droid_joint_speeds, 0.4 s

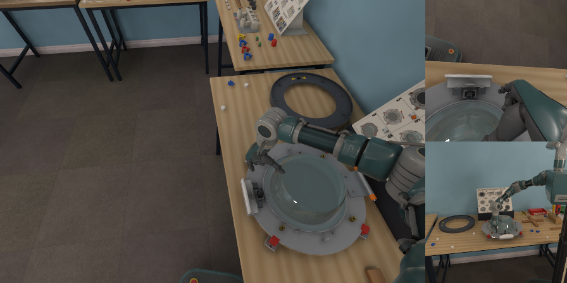R joints 65 35 -93 86 69 -72 -13, 484 -136 934, -22 -57 -79, 29 74 -61, 71, tips 15 -12 123, 15 105 124, 6 43 74, -10 40 66, -22 39 60. Torso joints 888. Base. Camera 126 6 1598, 56 7 -82, 13 -99 0

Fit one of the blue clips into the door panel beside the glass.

[-0.06, 0.40, 0.05, 0.52, 0.11, 0.07, -0.21, 0.56, 0.000, 0.042, 0.002, 0.000, -0.042, 0.002, 0.000, 0.000, 0.000, 0.000, 0.000, 0.000, 0.000, 0.000, 0.000, 0.000, 0.000, 0.000, 0.000]
